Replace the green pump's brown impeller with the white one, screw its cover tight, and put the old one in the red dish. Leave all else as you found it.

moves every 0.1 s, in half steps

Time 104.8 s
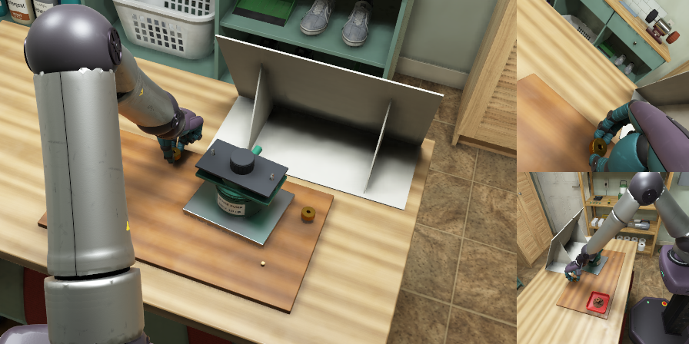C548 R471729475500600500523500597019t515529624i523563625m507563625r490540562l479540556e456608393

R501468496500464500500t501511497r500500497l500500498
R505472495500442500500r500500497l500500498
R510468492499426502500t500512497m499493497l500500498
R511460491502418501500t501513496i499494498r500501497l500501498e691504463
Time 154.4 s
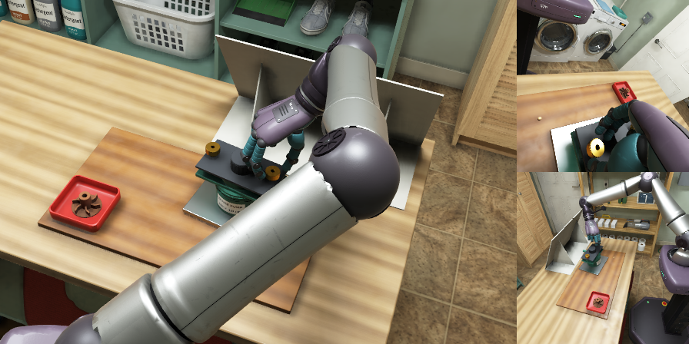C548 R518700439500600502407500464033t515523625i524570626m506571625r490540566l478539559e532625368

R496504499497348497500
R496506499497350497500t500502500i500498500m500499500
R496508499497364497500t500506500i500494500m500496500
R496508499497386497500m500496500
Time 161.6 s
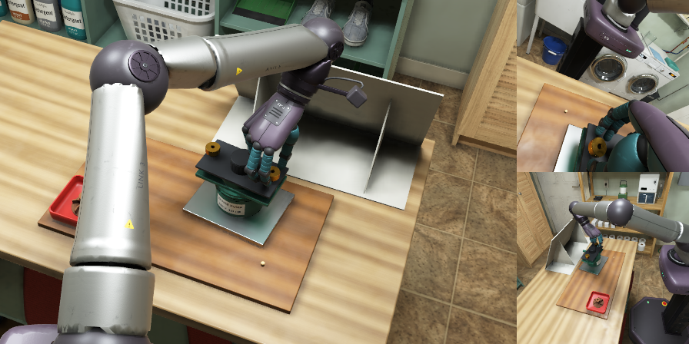C548 R518702439500600500436500423035t516521625i524571626m506571626r490542558l478540553e466631410

R501488498500404500500r500499504
R499490498500376500500e422488489
R499492498500358500500r500500502l500501503
R499494498498352499500i500499500
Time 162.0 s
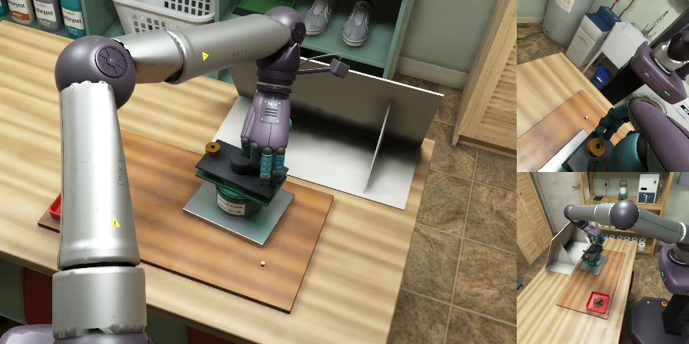C548 R518701439499600501496501400033t515523625i524571626m506571626r490541562l479540557e456629408

R501494498499350498500r500500502l500500503
R501496498499348498500r500500502
R501496496499348498500r500500502
R501498496499348498500r500500502
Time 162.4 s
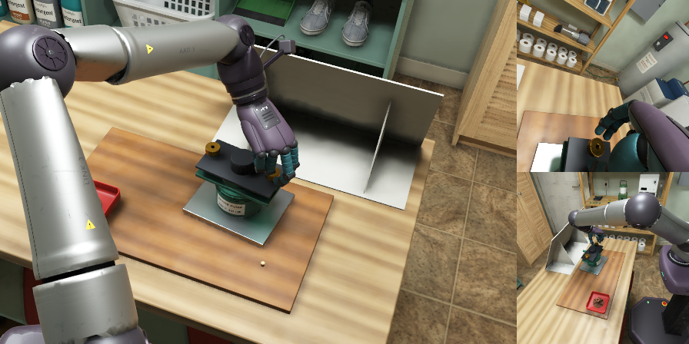C548 R518701439499600501570501429033t515523625i524570626m506571626r490541565l478539559e441619398

R501498496499348498500
R499500498501348498500
R499500498501348498500
R499500498501354498500
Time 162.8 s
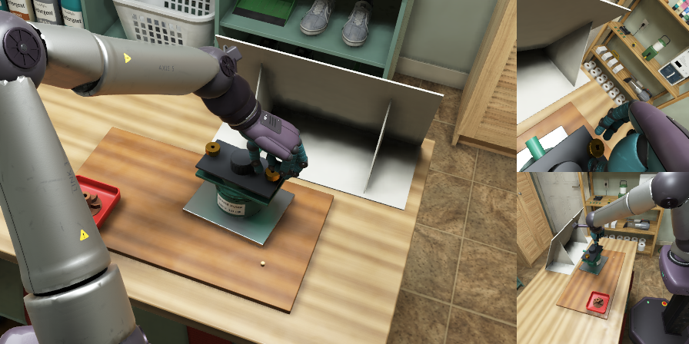C548 R518701439499600499600501504033t515523625i524570626m506571626r490541566l478539559e439604382

R499500498502368499500
R499500498502382499500
R499498498504398501500e626440425
R499494498504418499500
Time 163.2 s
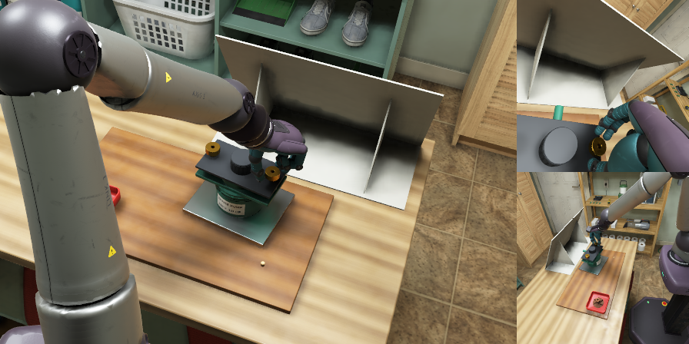C548 R518702439499600498578502563033t515523625i524570626m506571626r490541566l478539559e455591369

R501492498504434499500
R501494498502446499500
R502496499502450501500e599486450
R503496497502450501500
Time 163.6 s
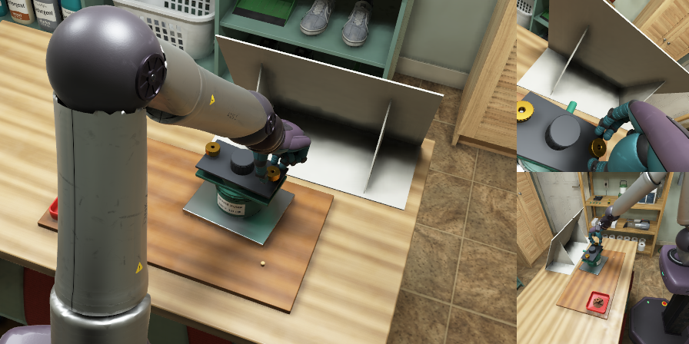C548 R518701439500600499554501584033t515523625i524570626m506571626r490541566l478539559e472587361

R501496496502450501500
R501496496502448501500e601504449
R501494498502446501500
R500496500502444501500e593516457
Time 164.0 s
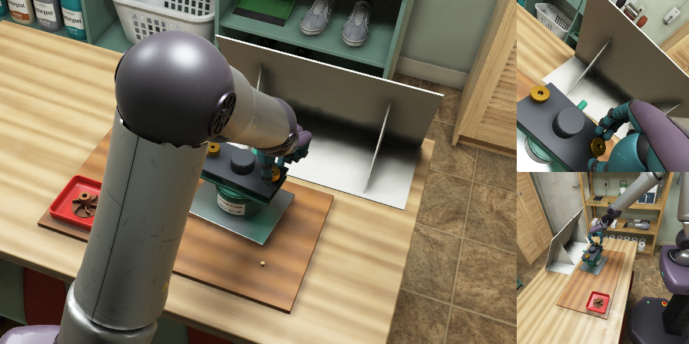C548 R518701439500600499528501596033t515523625i524570626m506571626r490541566l478539559e487588354

R500496500502444501500
R500496500502440501500
R501498498502416501500e605540465
R501498498501388502500
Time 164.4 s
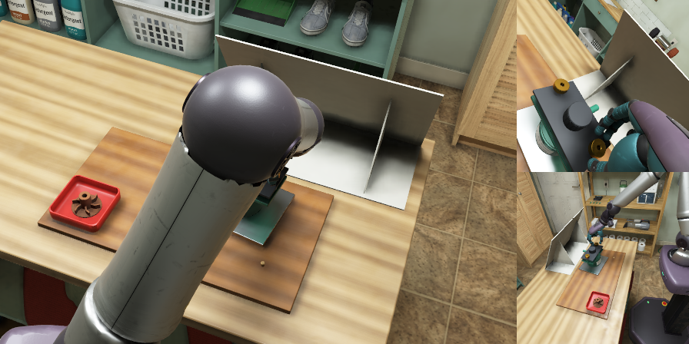C548 R518701439501600499491501600033t515523625i524570626m506571626r490541566l478539559e502591348

R502496499501366502500
R502496499501354502500
R503498497502350501500
R501500496500350500500
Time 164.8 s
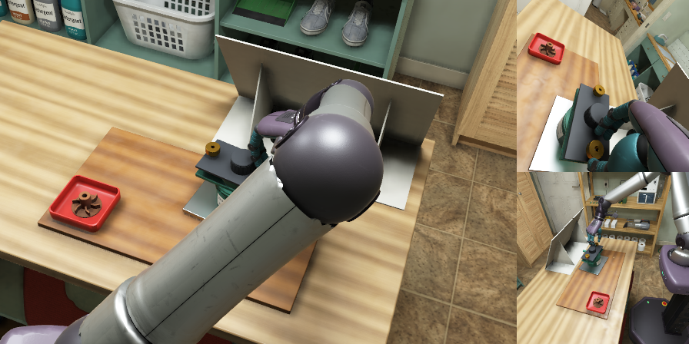C548 R518700439500600500423500564033t515523625i524570626m506571626r490541566l478539559e521604348

R501502496500350500500
R501502496498350499500
R499504496498348499500
R499502496496348499500
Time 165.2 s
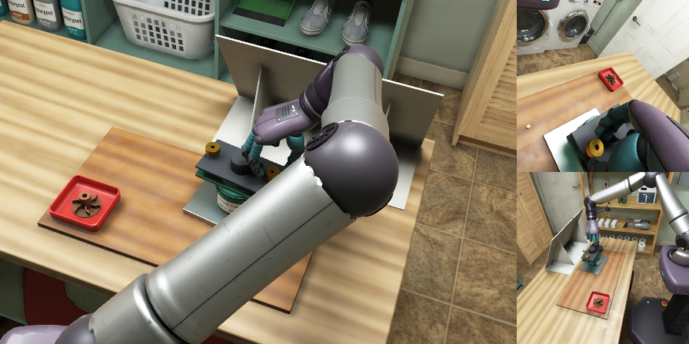C548 R518700439500600502401500488033t515523625i524570626m506571626r490541566l478539559e530618361

R497502497496348499500
R496502499497348497500
R496504499497350497500
R496506499497352497500t500506500i500493500m500494500
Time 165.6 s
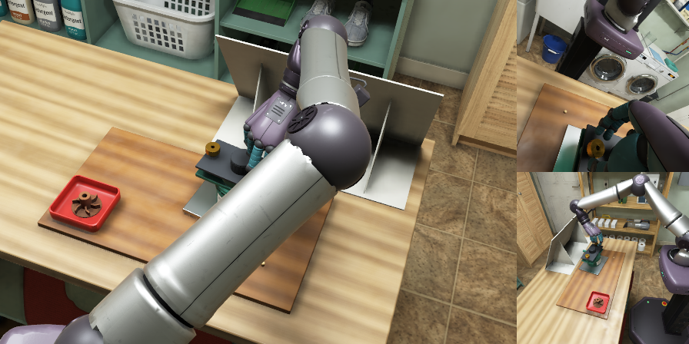C548 R518701439499600502442501419032t515523625i524570626m507571626r490541566l478539559e526626377

R498508499497370497500
R496510499497394497500t500506499i500493499m500494499e481510530
R498506499497432497500t500501499i500493499m500494499e498516514
Ri500498500m500494500
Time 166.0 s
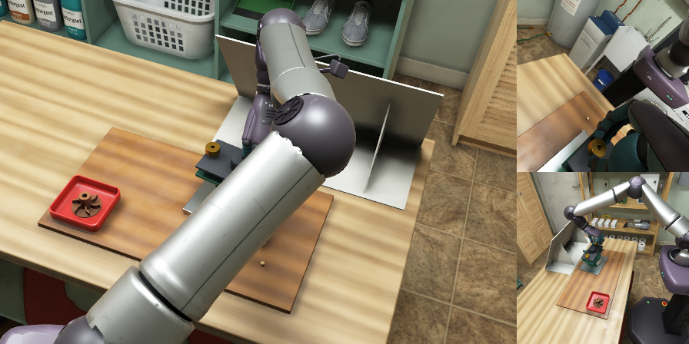C548 R518702439499600500493500400021t516527624i524562626m507563625r490541566l478539559e523627382

Ri499499500m500501500
R498502499501494498500t500510498i499496498m500498498r500500499
R498502499501498498500t501519495i498491497m499494497r500500497l501500497
Rt502525492i498487495m499489495
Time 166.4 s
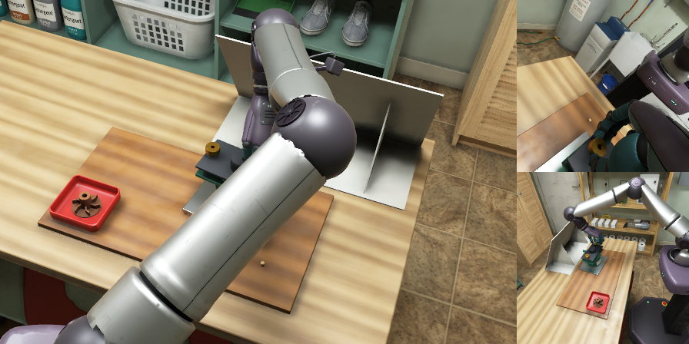C548 R518702439499600500496500400019t516529624i524562625m506563625r490541564l479539558e523628382

R499500498501510498500r500500497
R499500498500530500500m500490496r500500497l501500498
R499500498500562500500l501501498
R499500498500596500500r500500497l500500498
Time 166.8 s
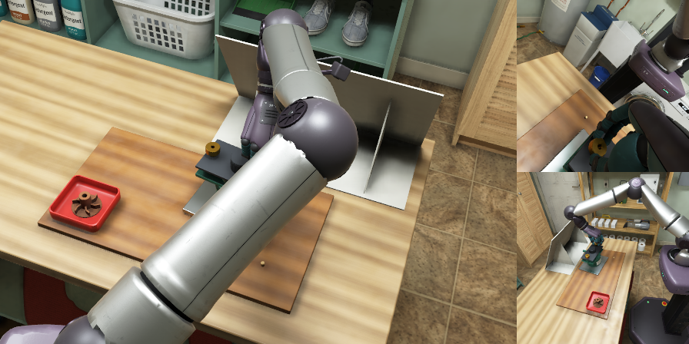C548 R518702439500600500477500403018t515529624i524562625m506562624r490540560l479540555e524629382

R499500498500624500500l500500498
R499500498500640500500r500501497l500500498
R499500498500646500500e544486423
R499500498499648502500
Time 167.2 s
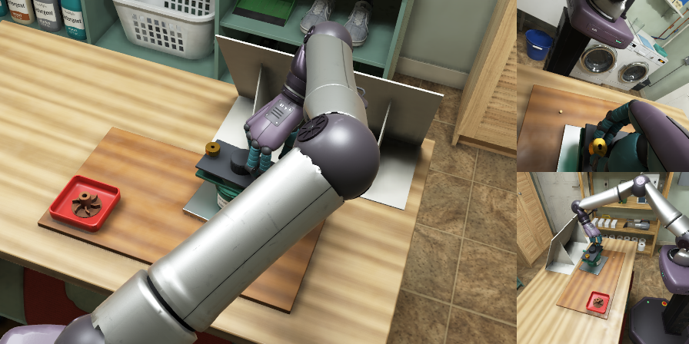C548 R518703439501600500418501443018t515529624i524561625m506562624r490541557l479540553e529628375

R499500498501650502500r500501499l500501499
R499498498501650502500
R499500498501650502500
R499500498501650502500t504523492r499501499l500501499
